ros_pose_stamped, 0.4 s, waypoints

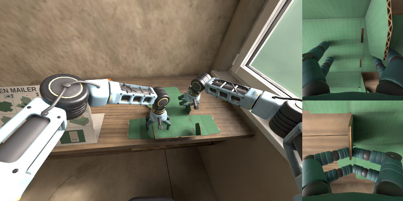R 615 -236 40, 30 2 -95, -5 100 0, 0, tips 19 -9 107, 19 5 107, -19 5 106, -19 -6 106. L 473 -45 16, 1 -1 -100, -1 100 -1, 95, tips 18 56 130, 19 -55 131, -19 -51 132, -19 55 131. Base. Head -1 45. Camera 132 -2 552, 71 -1 -70, -2 -100 0
right_pose: {position: {x: 0.6154, y: -0.2363, z: 0.0398}, orientation: {x: -0.023, y: 0.988, z: 0.005, w: 0.152}}
right_gripper: {position: 0.0000}
right_thumb: {thumb_x: 0.0188, thumb_y: -0.0086, thumb_z: 0.1073}
right_index: {index_x: 0.0186, index_y: 0.0051, index_z: 0.1069}
right_middle: {middle_x: -0.0186, middle_y: 0.0051, middle_z: 0.1065}
right_ring: {ring_x: -0.0186, ring_y: -0.0058, ring_z: 0.1062}
left_pose: {position: {x: 0.4726, y: -0.0454, z: 0.0158}, orientation: {x: -0.006, y: 1.000, z: -0.004, w: 0.006}}
left_gripper: {position: 0.0947}
left_thumb: {thumb_x: 0.0183, thumb_y: 0.0563, thumb_z: 0.1304}
left_index: {index_x: 0.0186, index_y: -0.0545, index_z: 0.1313}
left_middle: {middle_x: -0.0186, middle_y: -0.0510, middle_z: 0.1315}
left_ring: {ring_x: -0.0186, ring_y: 0.0546, ring_z: 0.1308}
base: {forward: 0.0000, left: 0.0000, turn_left: 0.000}
head: {pan: -0.021, tilt: 0.782}

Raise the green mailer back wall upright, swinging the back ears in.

right_pose: {position: {x: 0.5849, y: -0.2385, z: 0.0539}, orientation: {x: -0.023, y: 0.981, z: 0.008, w: 0.193}}
right_thumb: {thumb_x: 0.0189, thumb_y: -0.0041, thumb_z: 0.1041}
right_index: {index_x: 0.0186, index_y: -0.0027, index_z: 0.1015}
right_middle: {middle_x: -0.0186, middle_y: -0.0017, middle_z: 0.1016}
right_ring: {ring_x: -0.0186, ring_y: 0.0010, ring_z: 0.1014}
left_pose: {position: {x: 0.4717, y: -0.0443, z: 0.0022}, orientation: {x: -0.007, y: 1.000, z: -0.003, w: 0.002}}
left_thumb: {thumb_x: 0.0189, thumb_y: 0.0554, thumb_z: 0.1310}
left_index: {index_x: 0.0186, index_y: -0.0550, index_z: 0.1314}
left_middle: {middle_x: -0.0186, middle_y: -0.0550, middle_z: 0.1315}
left_ring: {ring_x: -0.0186, ring_y: 0.0548, ring_z: 0.1316}
